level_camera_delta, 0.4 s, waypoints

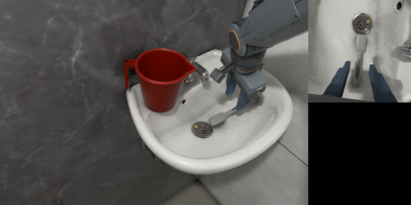R 254 612 603, 14 95 26, -42 -18 89, 44. Camera 1543, 3 73 69, 100 -4 0

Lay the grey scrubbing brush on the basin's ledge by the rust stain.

R514568520501499500500
